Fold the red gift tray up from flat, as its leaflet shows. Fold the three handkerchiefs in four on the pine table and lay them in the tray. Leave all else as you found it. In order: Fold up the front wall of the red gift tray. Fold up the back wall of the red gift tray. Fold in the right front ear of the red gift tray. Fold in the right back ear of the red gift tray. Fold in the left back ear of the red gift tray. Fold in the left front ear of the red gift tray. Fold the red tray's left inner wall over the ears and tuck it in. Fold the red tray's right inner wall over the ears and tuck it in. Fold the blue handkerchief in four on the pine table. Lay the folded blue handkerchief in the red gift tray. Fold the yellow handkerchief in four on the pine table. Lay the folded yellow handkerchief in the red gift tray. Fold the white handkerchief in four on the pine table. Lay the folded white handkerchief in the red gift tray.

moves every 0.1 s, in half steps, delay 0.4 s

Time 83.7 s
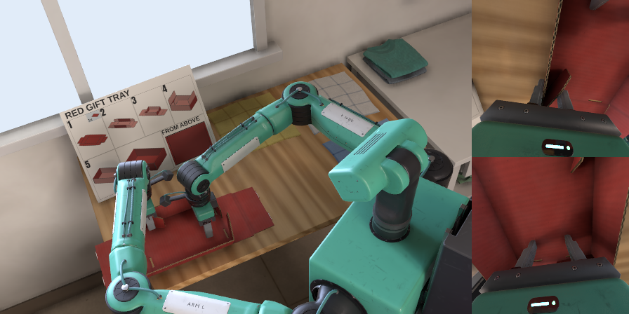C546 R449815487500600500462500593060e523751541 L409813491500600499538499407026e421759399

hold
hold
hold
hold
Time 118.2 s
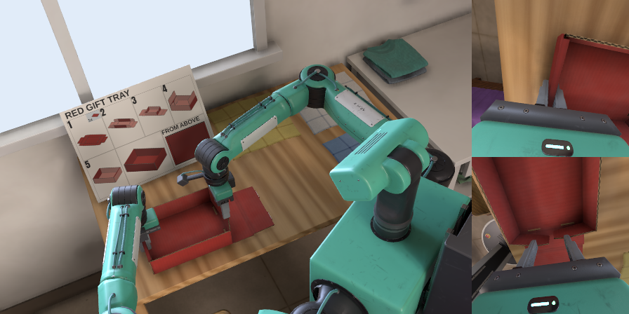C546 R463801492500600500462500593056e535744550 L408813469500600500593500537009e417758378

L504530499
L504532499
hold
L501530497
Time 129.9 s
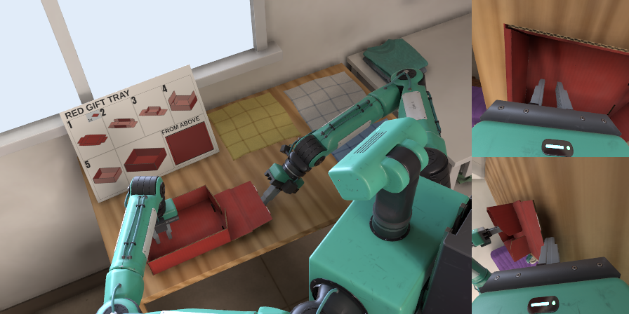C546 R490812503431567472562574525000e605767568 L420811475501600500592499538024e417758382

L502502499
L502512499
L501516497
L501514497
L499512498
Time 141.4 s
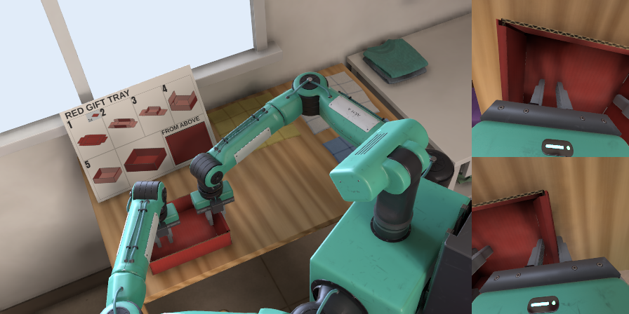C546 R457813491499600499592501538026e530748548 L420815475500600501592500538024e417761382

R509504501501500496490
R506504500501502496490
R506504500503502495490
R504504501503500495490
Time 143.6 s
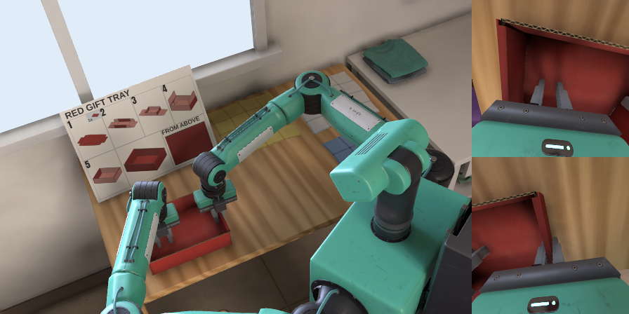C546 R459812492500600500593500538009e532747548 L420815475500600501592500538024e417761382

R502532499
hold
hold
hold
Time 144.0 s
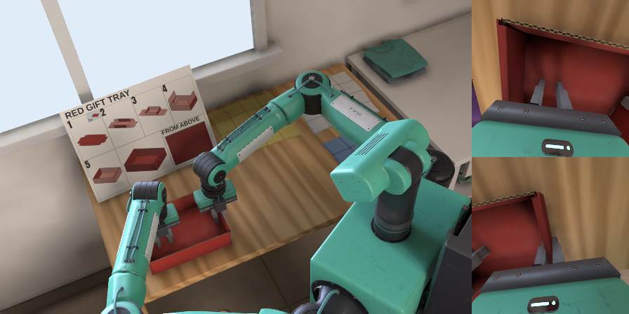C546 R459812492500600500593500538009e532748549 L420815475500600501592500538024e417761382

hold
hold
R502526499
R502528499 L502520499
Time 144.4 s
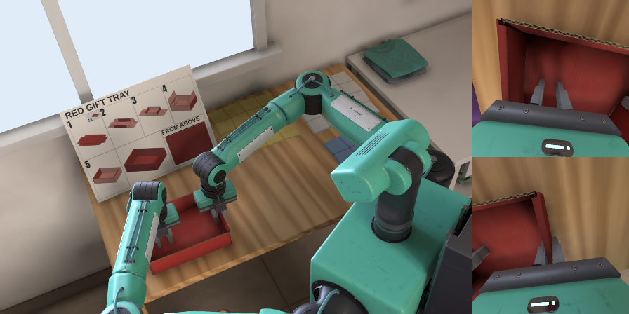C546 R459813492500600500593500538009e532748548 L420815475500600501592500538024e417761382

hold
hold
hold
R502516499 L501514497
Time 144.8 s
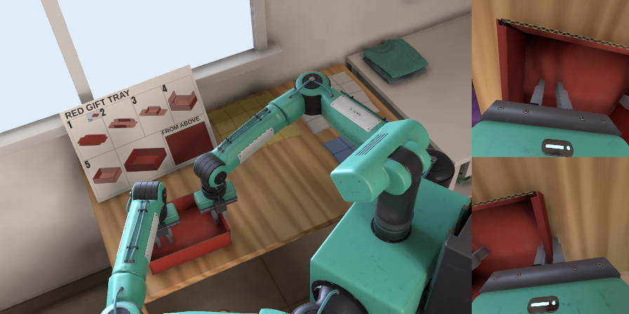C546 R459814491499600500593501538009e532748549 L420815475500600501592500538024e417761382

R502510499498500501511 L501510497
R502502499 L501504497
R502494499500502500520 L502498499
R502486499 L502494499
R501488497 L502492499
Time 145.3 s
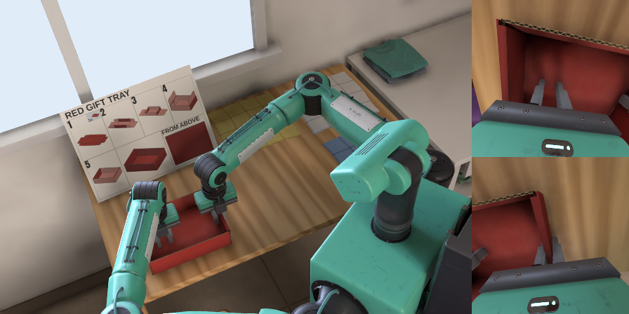C546 R459814491499600500593501538009e532748549 L420815475500600501592500538024e417761382

R502482499 L504486499
R502470499 L504482499
R502454499 L502476499
R504442501e507468502 L502468499
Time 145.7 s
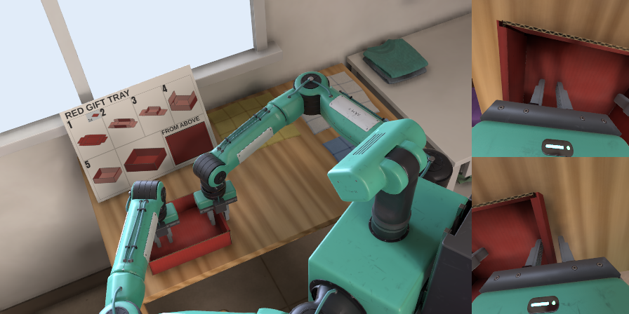C546 R459814492500600500593500537032e532748549 L420815475501600500592499538024e417760382

R510430505e512462505 L502460499
R518424511500498500503e517464507 L504452501
R526446515500486500500e526480515 L504450501
R531472519500476500500e529492518 L504450501500500500503
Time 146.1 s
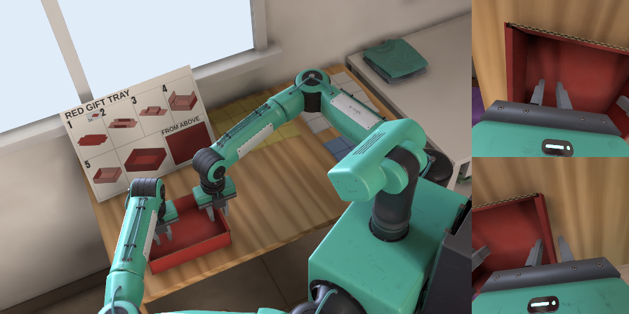C546 R459807491499600500593500537032e532745549 L420811475501600500592499538024e417759382

R531488519499468498500 L509452503
R531492519499466498500 L518454505
R534496521500464500500 L529464505500504500500
R536498522500464500500 L538472507500506500500
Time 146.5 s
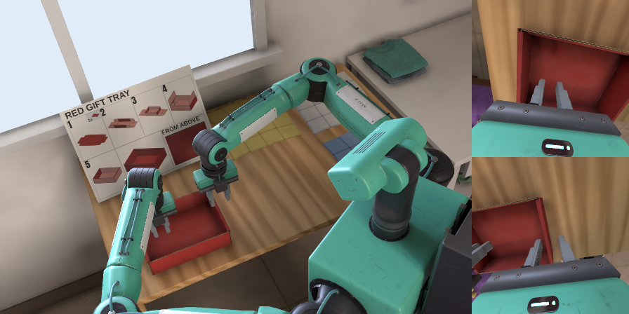C546 R463793494499600500591501541035e537737551 L421802475500600501592499538024e417754382

R539498523500464500500 L545480509500512500500
R540498525500466500503 L545486509500516500503e503490516
R542500526500466500500 L547492510500516500500
R541500524500464500500 L549494509500516500504
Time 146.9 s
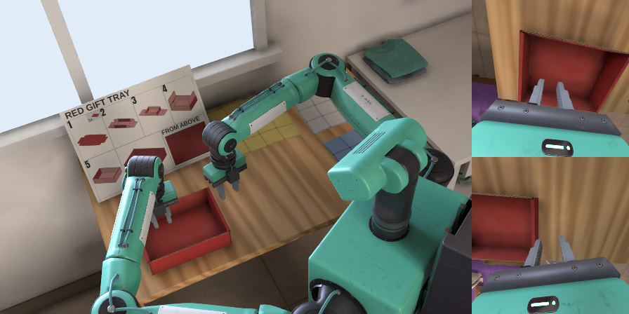C546 R469791498500600500578500563035e543738555 L424792476500600501593499537027e417750384

R541500524500464500500e542504518 L551496509500514500500
R541500524500466500500e540500514 L551498509500514500500
R542498526500466500500 L551500509500514500500
R542498526499466498500 L549500509500512500500
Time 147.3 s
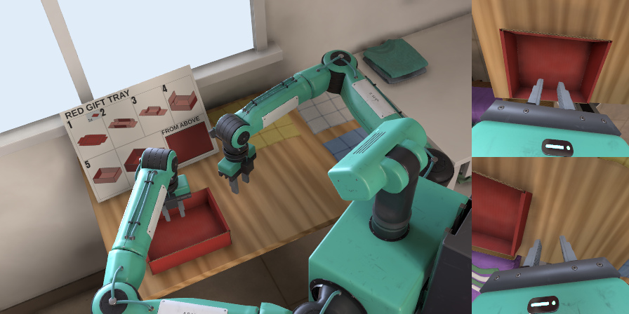C546 R478791504500600500558501582038e552739560 L433789478500600501596500528030e418748387

R540498525501464497500 L549498509500512500500
R539500523502464499503 L549498509500512500503
R539500523500466500500 L551498509500514500500
R537500524500466500500 L551498507500514500500
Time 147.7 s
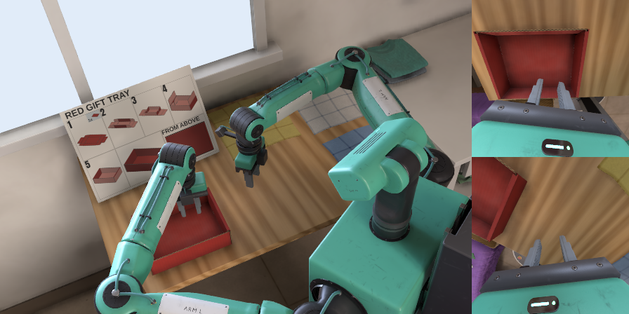C546 R487791510499600499534501594038e562740564 L444789480500600500599500517031e419748392

R535500523500464500500 L549500507500514500500
R534502521500464500500 L549502507500514500503e509498529
R534502521500466500500 L549502509499514498500e509498529
R535502523500466500500 L549502509499514498500e513496534
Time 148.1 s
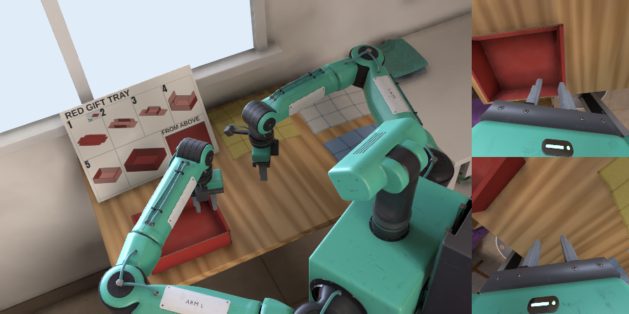C546 R495791515500600500507500600041e572742567 L455789482500600500600500507034e420748398

R535506524500466500500 L551504507500516500500e512500532
R535508524502464499500 L549504507500516500500
R531508524502464499500 L549506507500514500500
R526510523500466500503 L549510507500514500504
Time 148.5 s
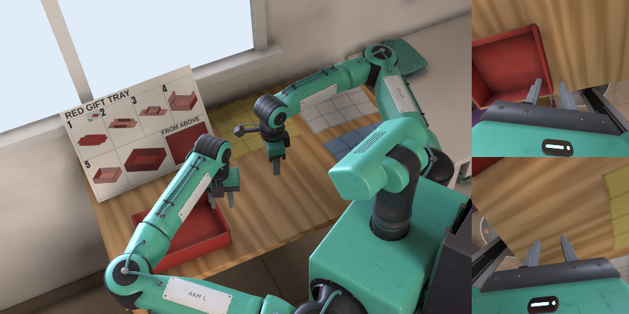C546 R503792521500600500480500598041e582744569 L466789485500600500600500496037e422747404

R526510521500466500500 L546514506500516500500
R525510519500466500500 L546516506502516499504
R525510519500464500500e535504499 L545518504502516499500
R526510521500464500500 L544518505500518500500
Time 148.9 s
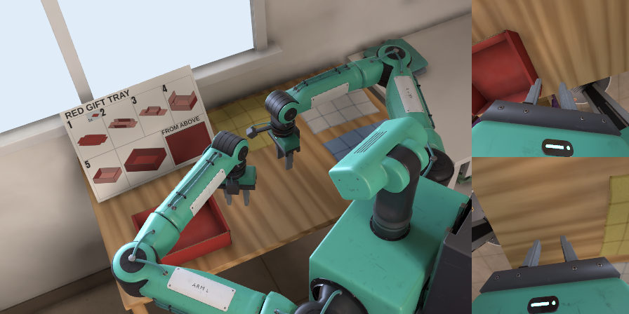C546 R510794527500600500454500589041e591746570 L477791487500600499599500485037e425747411

R524510522503466501500 L544518507500518500500
R523510520502466499500 L544518507500518500500
R520508517500470500500 L539516504500516500500
R517506513500476500500 L530512503502512499503
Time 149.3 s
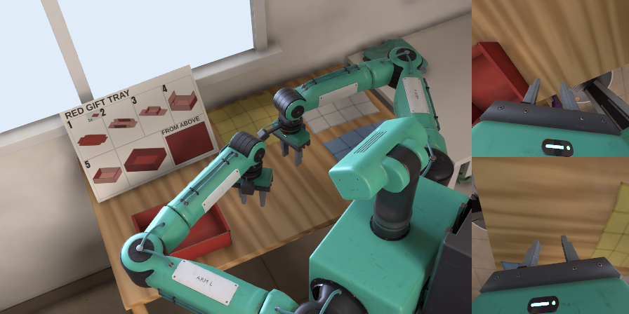C546 R515796531500600500435501576044e600748569 L485794489500600500597500475042e428749418

R513504508500482500500 L523508501502510499500
R510502505500488500500 L516506499500506500500
R505502503500494500500 L508504499
hold
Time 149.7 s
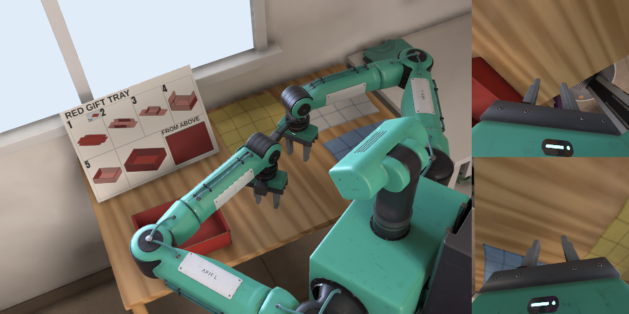C546 R521799537500600500416500554044e607750569 L496798491500600499592500460042e432751425

hold
hold
L501498497500502500500
hold
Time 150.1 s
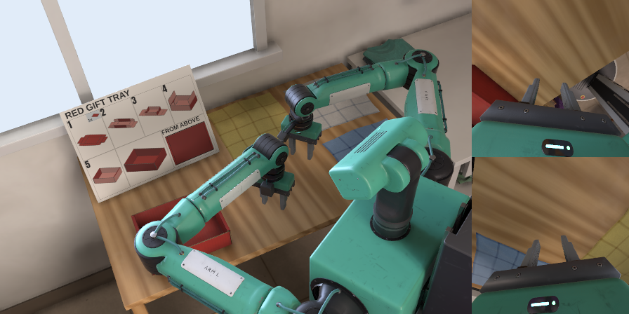C546 R523800538500600500411500545044e610751568 L500800491500600500590500456045e434752427

hold
hold
hold
R501496497
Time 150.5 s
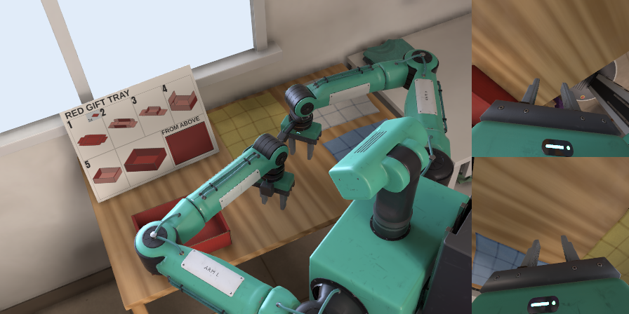C546 R523800538500600500411500545044e610751568 L500800491500600500590500455045e434752427

R501496496 L499498496
hold
R501498496
hold
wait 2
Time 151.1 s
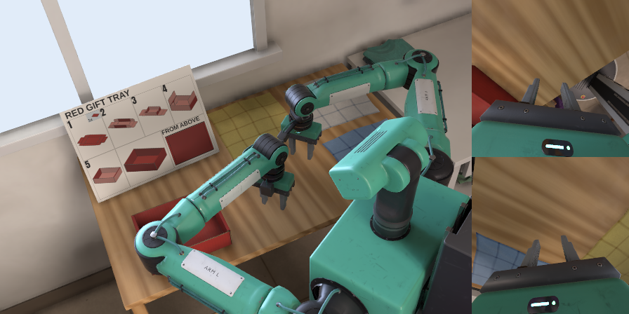C546 R523800538500600500411500545044e610751568 L499800491500600499589500455045e434752427

B500500494
B500500482
B500500469
B500500458
B500500449
B500500440
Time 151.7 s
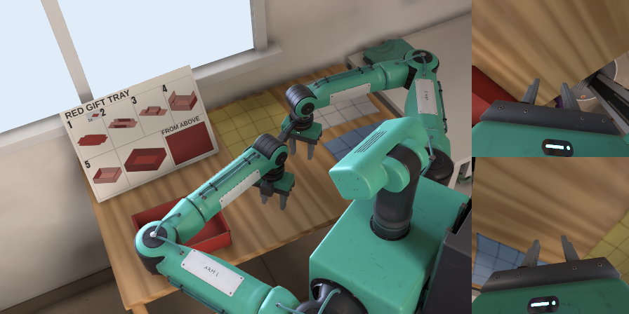C546 R524800538501600500411501546044e611751568 L500800491500600500589500455045e434752428

B500500433
B500500427
B500500425
B500500424
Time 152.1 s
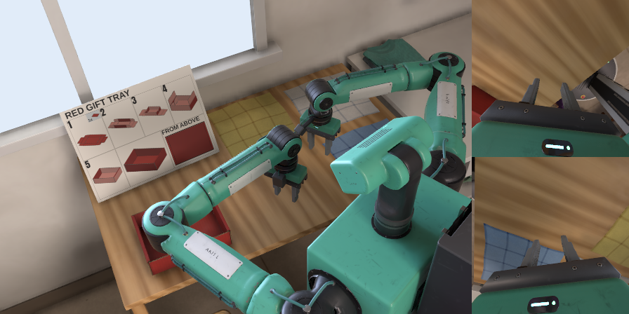C546 R540800543500600500417501556044e630751562 L510800499500600500583500444045e437752444

B500500426
B500500431
B500500438
B500500445
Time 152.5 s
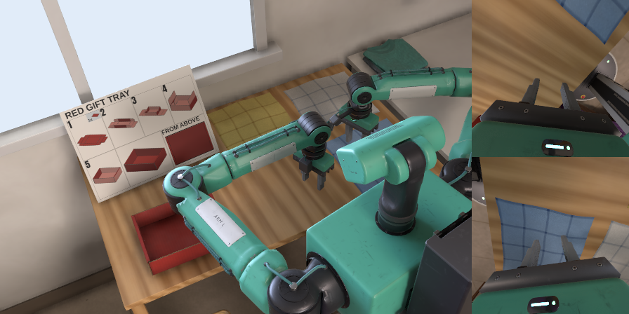C546 R569800546500600500432500573044e661751545 L531800510500600500569500428045e448752472

B500500454
B500500465
B500500478
B500500490
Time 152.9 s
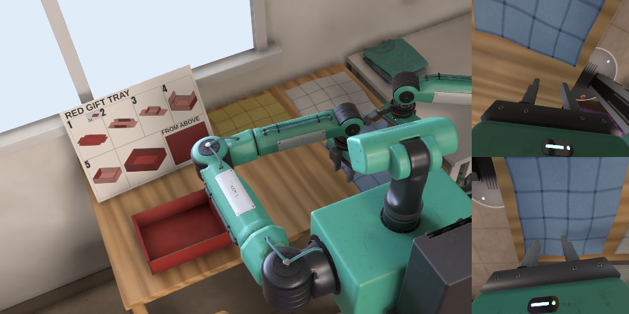C546 R598800543500600500448500586044e688751522 L553800515500600500552500415045e463752496

hold
hold
hold
hold
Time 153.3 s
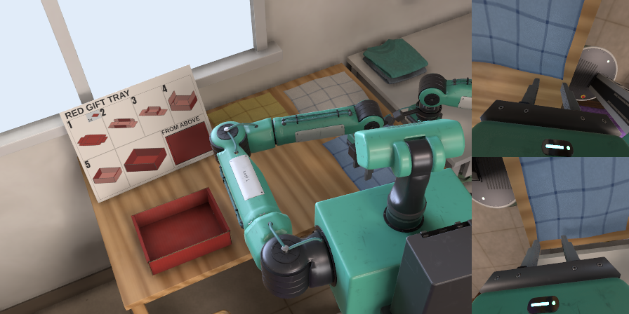C546 R612800539500600500458500591044e699751508 L565800516499600500542500409045e473752507

R501508497 L499508498
R503518497 L499518496
R505528496 L501530496
R506536494500502500500 L503536495502502499500
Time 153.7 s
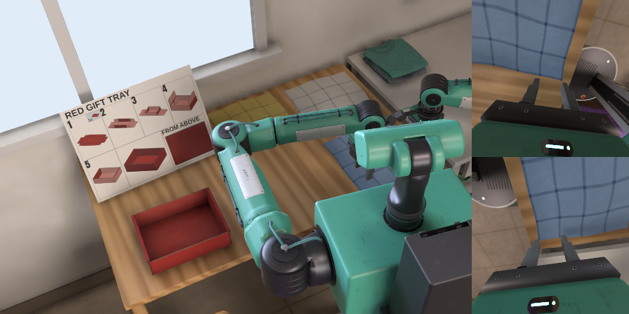C546 R613800539500600500459500591044e700751508 L565800516500600500542500409045e474752507

R508542493 L504542494
R509540495 L503540495
R507532496 L501532496500502500500
R503522497 L501522496
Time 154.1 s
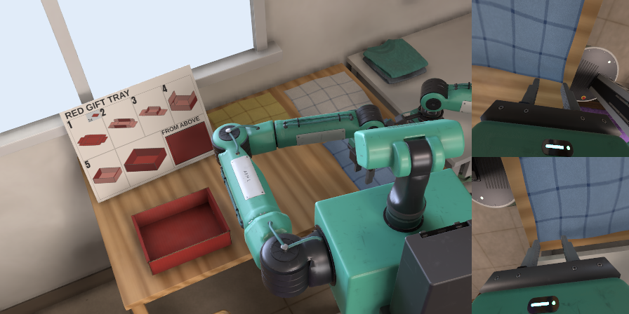C546 R614805538500600500459501591044e701752507 L565805516500600500542500409045e474755507

R501510497 L501510496
hold
hold
hold
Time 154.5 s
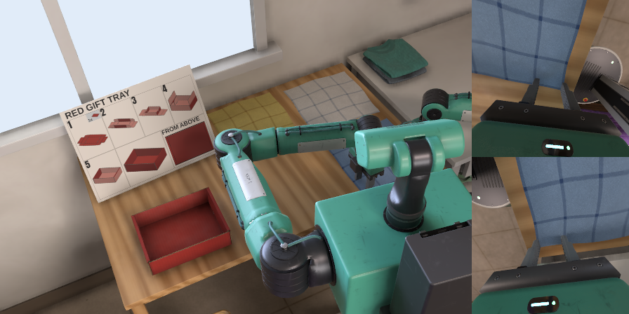C546 R616813538500600499459501591044e702755505 L566814515500600500541500409045e474760507

R499500496 L497500499
R499502496 L497502499
R499502498 L499504498
R497504499 L499504498
R497504499 L499504498
R499504498 L497504499
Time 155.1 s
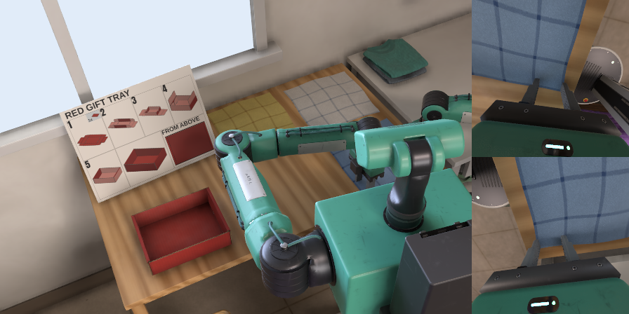C546 R616814538500600500459500591044e702756505 L566814515500600500540500409045e474761507

R499504498 L499504498
R499504498 L499504498500500500497
R499504498500500500493 L499506498500500500492
hold
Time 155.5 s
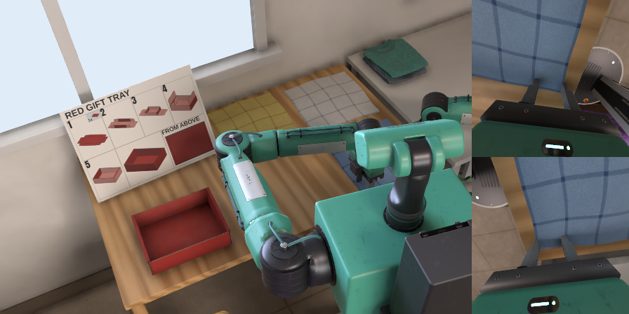C546 R616815538500600500459500591044e702756505 L566816515500600500540500409045e475761507

L497504499
hold
R499504498500500500495 L497504499500500500496
hold
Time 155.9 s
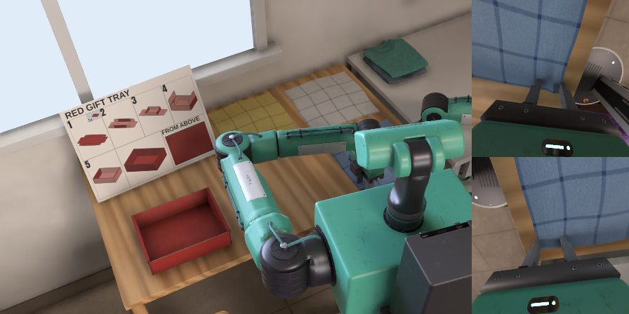C546 R616816538500600500459500591038e702756505 L566816515500600500540500409037e475762507

hold
R499502498
R499502498500502500494 L499504498500500500493
hold
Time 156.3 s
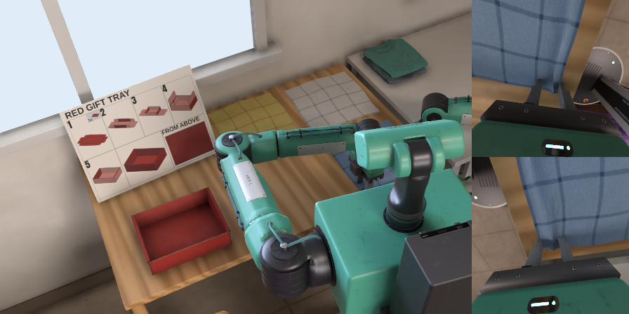C546 R616816538500600501459499591033e702756505 L566816515500600500540500409033e474762507

hold
R499504496
R499504496500500500494 L497504499500500500495
hold
R499502498
hold
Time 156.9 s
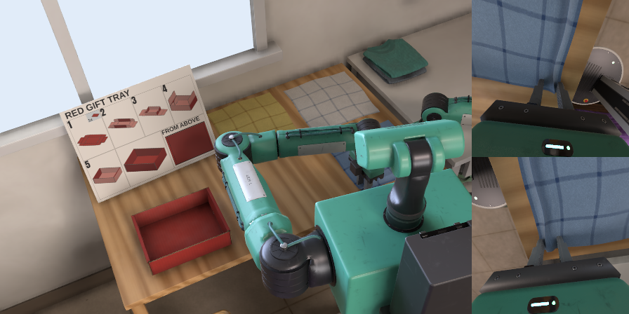C546 R616816538500600501460499592027e702756505 L566816515500600500540500409027e474762507

R499504498500500500495 L499504498500500500494
hold
hold
hold
R499502498498500501494 L499504498500500500494
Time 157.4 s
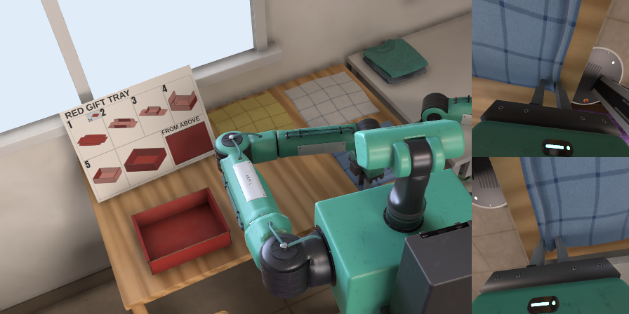C546 R616816538500600501460499592017e702756505 L566816515500600500540500408016e474762507

hold
R499504498
hold
R499504498499500498496 L497504497500500500496
hold
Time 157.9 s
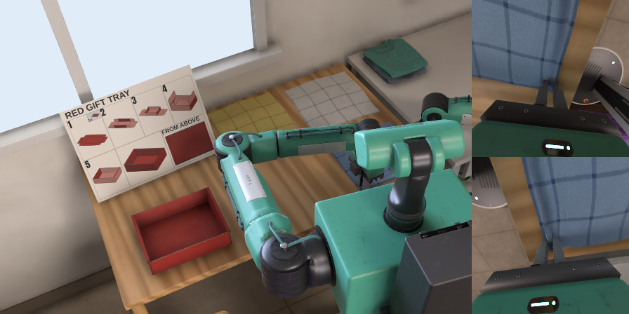C546 R616816538500600500460500592011e702756505 L566816515500600500540500408011e475762507

R499502498500500500500
hold
R499504498500500500495
hold
L499504498
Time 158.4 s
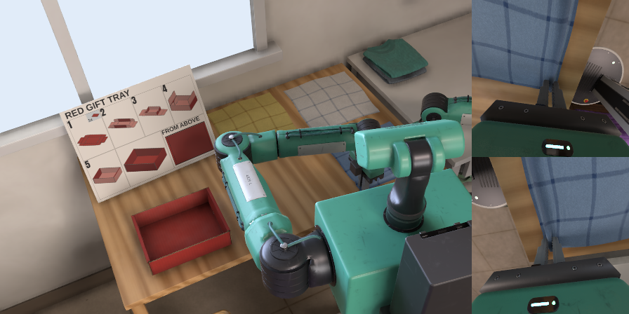C546 R616816538500600500460500591010e702756505 L566816515500600500540500408007e474762507

hold
hold
hold
hold
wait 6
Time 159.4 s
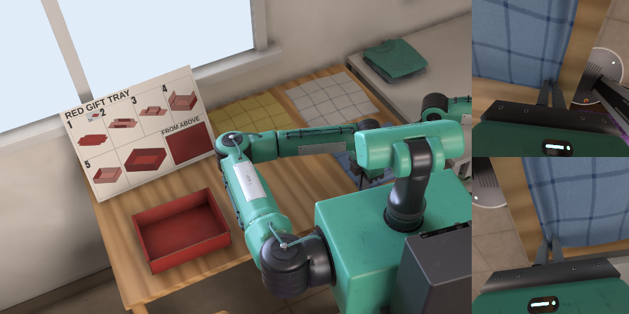C546 R616816538500600500460500591009e702756505 L566816515500600500540500409007e475762507

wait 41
R499498498 L497500499
R499492498 L497496499
R500486500 L496488501
R498478501 L496480501
R497472503 L497474503500500500495
R496468508 L496470506
R495470510 L494470508
R496482506 L496482506
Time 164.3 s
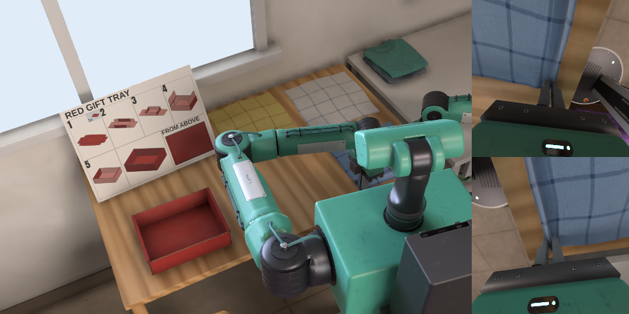C546 R616814538500600500460500591009e702756505 L566814516500600500540500408005e474761507

hold
R497498499 L499498498
hold
hold
